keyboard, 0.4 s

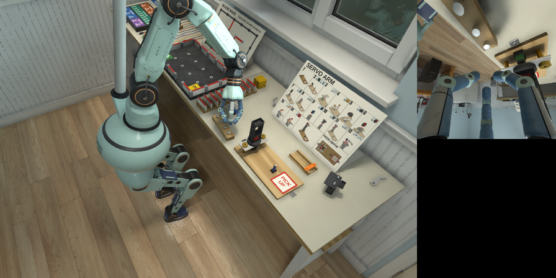R 111 867 872, -5 81 -59, 83 -29 -48, 29, tips 0 -22 147, 19 11 146, -19 11 147. Base. Camera 1734, 1 75 66, 100 -2 0

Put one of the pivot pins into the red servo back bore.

> d1 f32
